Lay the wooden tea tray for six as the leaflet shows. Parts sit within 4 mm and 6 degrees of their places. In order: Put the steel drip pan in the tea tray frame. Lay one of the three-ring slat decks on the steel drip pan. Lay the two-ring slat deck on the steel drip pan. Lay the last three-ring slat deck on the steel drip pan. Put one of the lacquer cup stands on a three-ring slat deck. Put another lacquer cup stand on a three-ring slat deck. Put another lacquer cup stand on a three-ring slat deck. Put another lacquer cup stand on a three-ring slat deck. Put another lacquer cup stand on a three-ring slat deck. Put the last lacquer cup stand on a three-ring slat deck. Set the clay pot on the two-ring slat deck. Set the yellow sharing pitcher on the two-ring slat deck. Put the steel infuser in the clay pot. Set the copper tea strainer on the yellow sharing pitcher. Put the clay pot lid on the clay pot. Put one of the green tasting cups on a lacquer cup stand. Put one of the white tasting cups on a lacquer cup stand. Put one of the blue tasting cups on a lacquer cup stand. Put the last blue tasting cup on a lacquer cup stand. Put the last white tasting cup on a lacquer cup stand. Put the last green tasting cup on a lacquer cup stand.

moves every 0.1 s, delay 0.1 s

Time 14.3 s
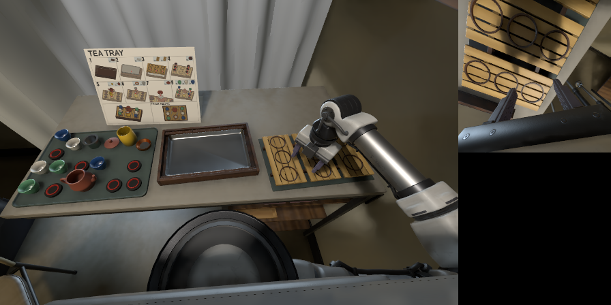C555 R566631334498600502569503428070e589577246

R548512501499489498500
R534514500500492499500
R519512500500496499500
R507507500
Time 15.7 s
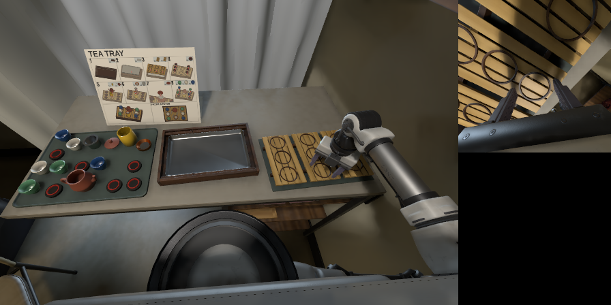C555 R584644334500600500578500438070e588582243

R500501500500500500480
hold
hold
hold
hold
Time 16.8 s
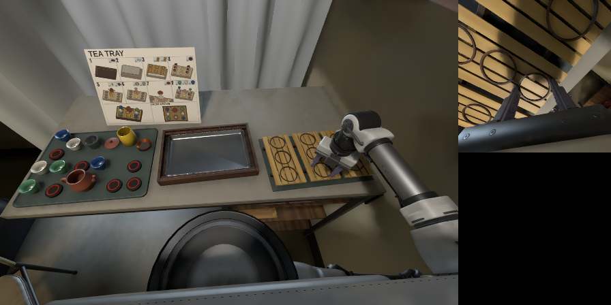C555 R584642334500600500578500438059e588581243

R480482502
R465484504501500501500
R453487505
R446490506501500502500e500501518
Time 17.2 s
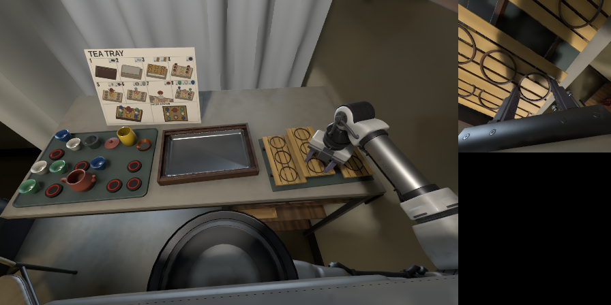C555 R573636335499600501578501437059e589579245

R445491507e501501520
R445494506501500502500e500501523
R445495506e499503527
R445495507501500502500e498502530
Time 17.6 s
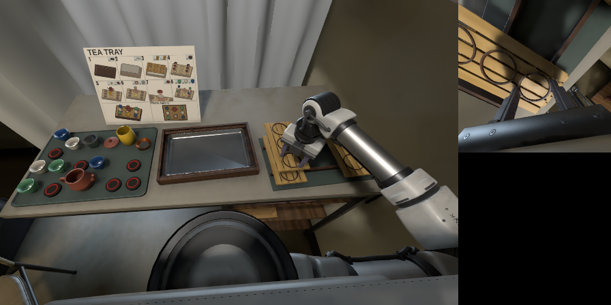C555 R548632338498600501578503437059e589578256

R444497507
R444498506501500502500
R445499506501500502500
R447501506501500502500
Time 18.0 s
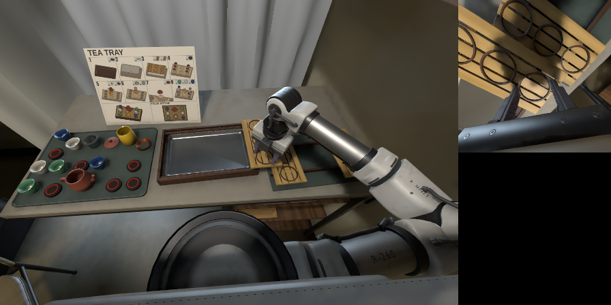C555 R528631340496600502578505437059e588578267

R452503505501500502500
R465504504
R479505503e494509516
R491503502e497508507
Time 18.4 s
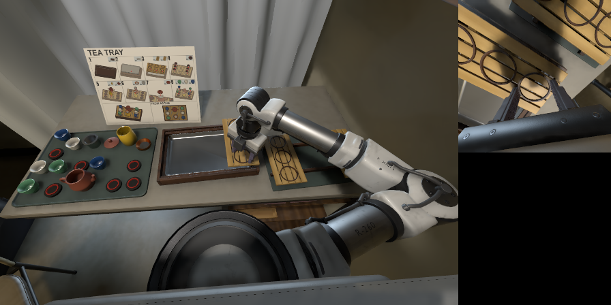C555 R510633342494600503578506437059e583579283

Re499502502
R500500500
hold
R500500500
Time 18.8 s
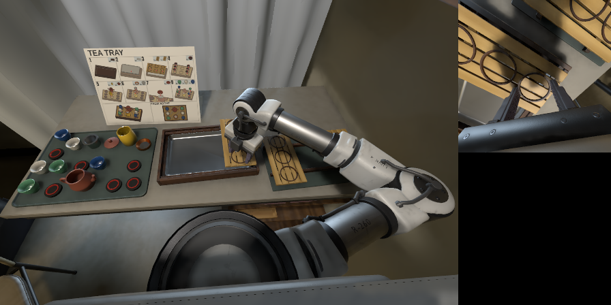C555 R509633343494600503578507437059e583580284

R501504500
R501507501500499501500
R501509501
R501509501
R501508500
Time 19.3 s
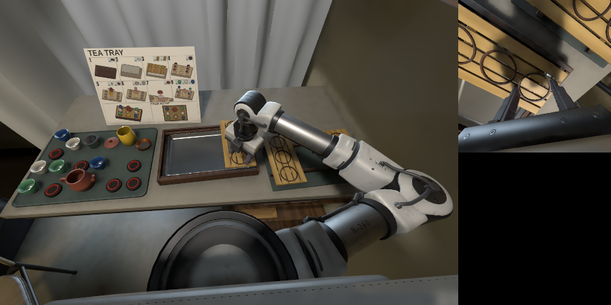C555 R509636343493600503578507438059e583582283

R500507500
R500505499501500500500
R500503499
R500501498500500500500
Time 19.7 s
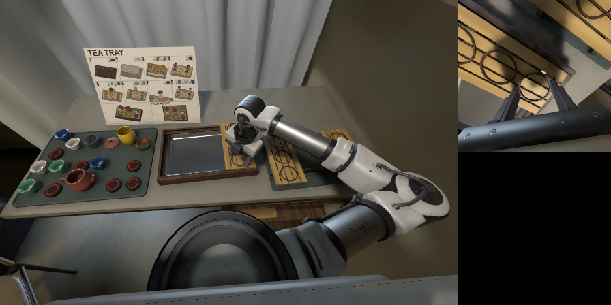C555 R510639343493600503578507438059e583583282

R500501499498500499500
R500501500498500499500
R501501500498500500500
R501501500499500500500
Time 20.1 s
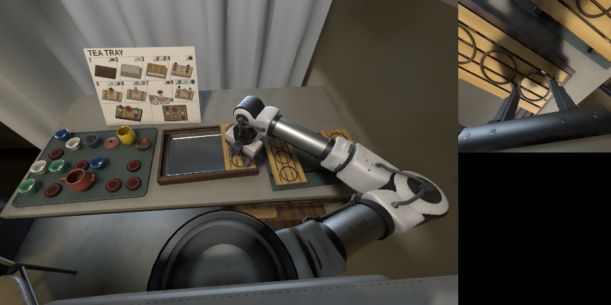C555 R510639342494600501578505438059e583583284

R501501500
R501502501500500498500
R501502501500500496500
R500503501500500495500
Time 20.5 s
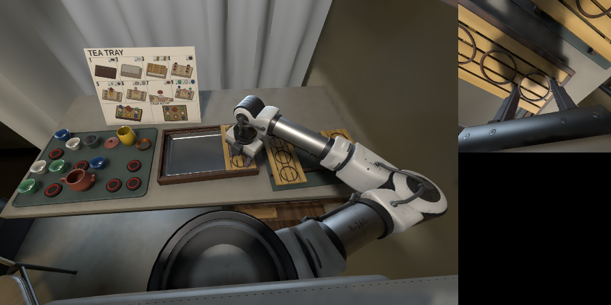C555 R510640342495600500578503438059e582582285

R500502501501500496500
R500501500
hold
hold
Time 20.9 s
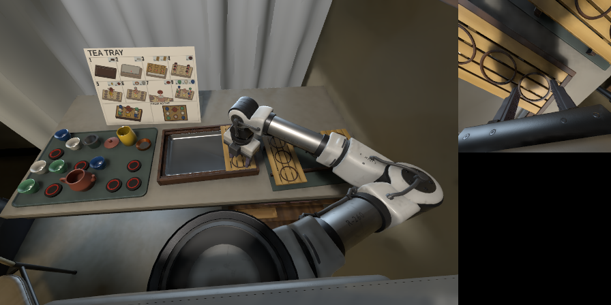C555 R510641343500600500578500438059e581581287

R501501500
R501502500
R501503500
R502504500
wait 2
R501499501501500502500
R501493501502500503500
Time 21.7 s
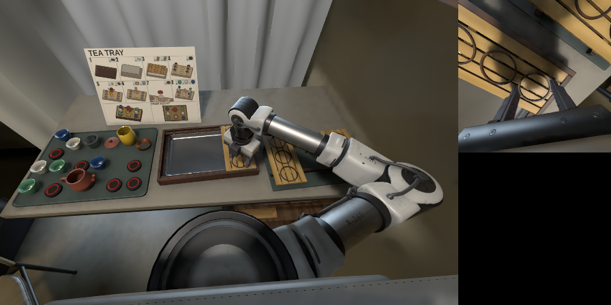C555 R510641343500600500578500438059e581581287

R503487501502500505500
R504485501502500504500
R504490501
hold
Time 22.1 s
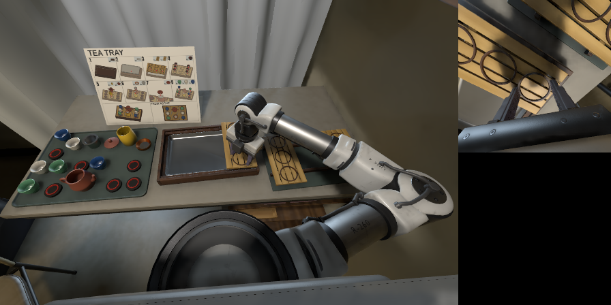C555 R511636343494600502578506438059e583581283

hold
hold
hold
R499503500
R497505500
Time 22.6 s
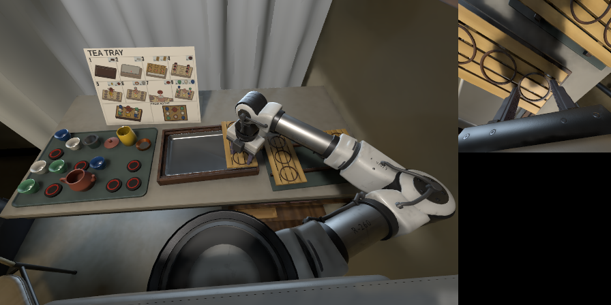C555 R511636343494600502578506438059e583581283

R497506500
R499504500
R500504500
R500506500501500501500
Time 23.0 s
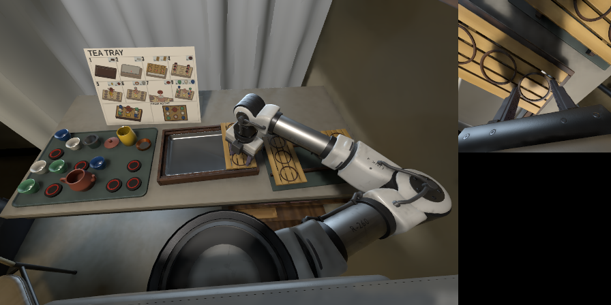C555 R510638343495600502578505438059e583581284

R500507499
R500508498
R500508498500500502500
R500509498499500503500
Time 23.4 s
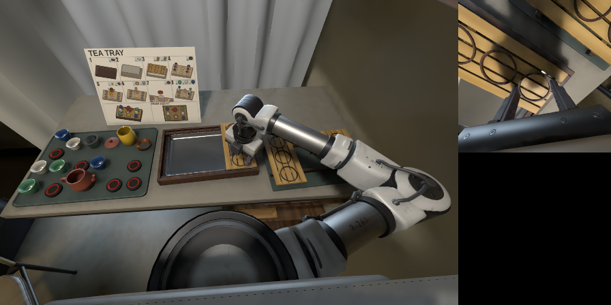C555 R510638343496600502579504438059e583581285

R501509499498501503500
R501509499498501503500
R502509499
R502509499500500503500
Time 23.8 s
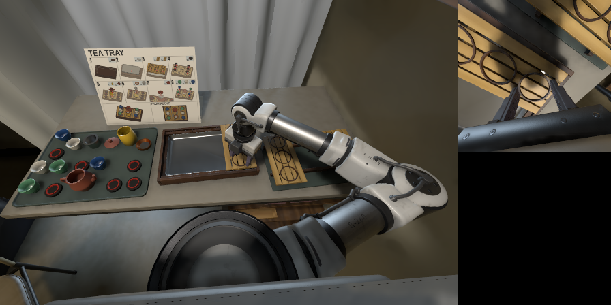C555 R510639343497600499579501438059e582580286

R502510499500500501500
R501511500501500500500
R501512500501501499500e500509498
R501511500501501500500
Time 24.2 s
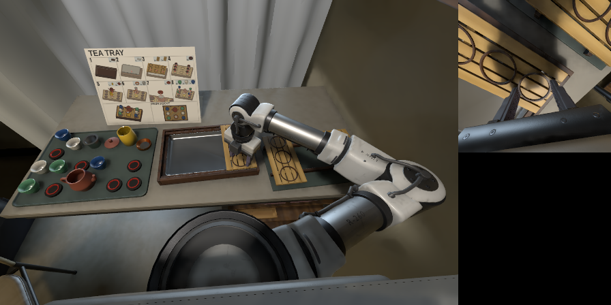C555 R510639343501600499579499438059e581580288

R501511500
R501510500501500503500
hold
hold
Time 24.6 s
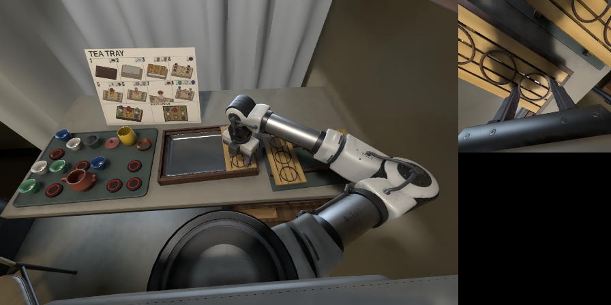C555 R510640343504600498579496438059e581580290

R501504500501500502500
R500501500501500501500
R499500500
R498501500
R498502500500500502500
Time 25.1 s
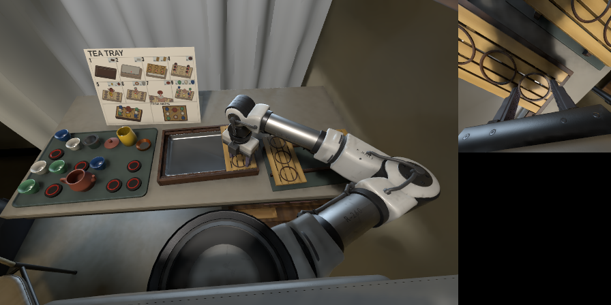C555 R510640343504600499579496438059e580580289

R498503500500500503500
R499504500501501505500
R499505500501501506500
R499506500
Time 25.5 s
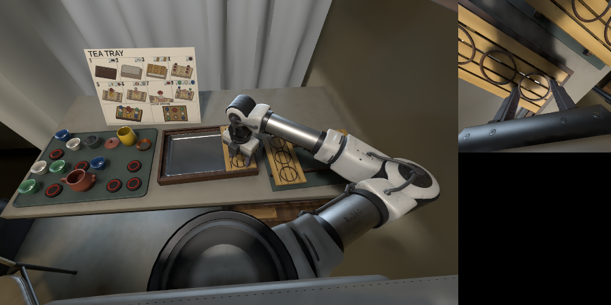C555 R510640343502600499579497438059e581580289

hold
hold
R498501500502500506500
R498496500503500508500
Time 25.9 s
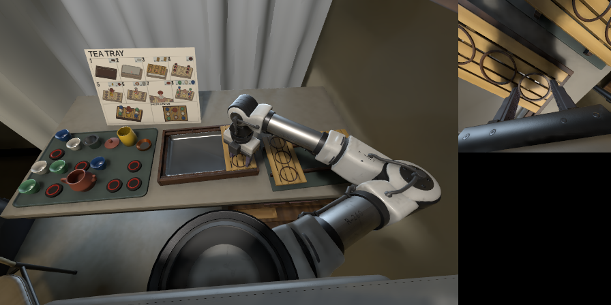C555 R510640343500600499579499438059e581581288

R499491500503501508500
R500489500502501507500
R500491500501500504500
hold
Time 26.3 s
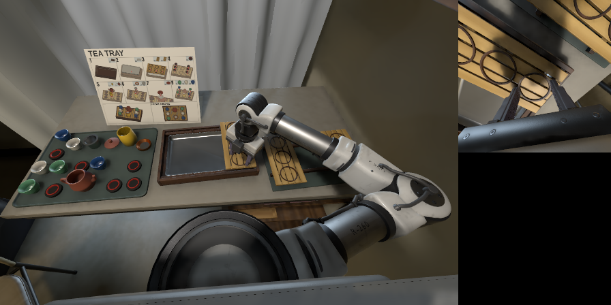C555 R510636343490600502578508438059e583583283

hold
hold
hold
R500503501
R499506501
